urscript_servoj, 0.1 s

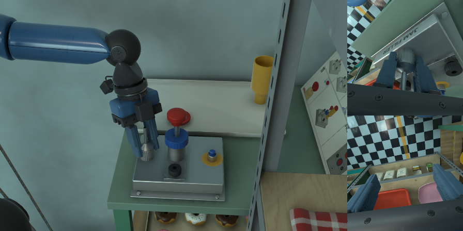R joints 20 -12 119 0 -107 -20, 341 -310 162, 0 0 -100, 0 100 0, 94. L joints 0 -13 100 14 -76 -52, 391 166 61, 19 -23 -95, 76 65 0, 31. Torso joints 845. Base. Camera 518 -504 682, -7 78 -62, 100 9 -1
servoj([0.3482, -0.2034, 2.0743, 0.0003, -1.8706, -0.3479]) # right
rq_move(0) # right
servoj([0.0050, -0.2319, 1.7508, 0.2386, -1.3260, -0.9055]) # left
rq_move(170) # left
set_torso([0.845])
set_base([0.000, 0.000, 0.0000])

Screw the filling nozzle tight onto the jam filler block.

servoj([0.0053, -0.2299, 1.7485, 0.2398, -1.3280, -0.9136]) # left
rq_move(254) # left
set_base([0.000, 0.000, 0.0003])
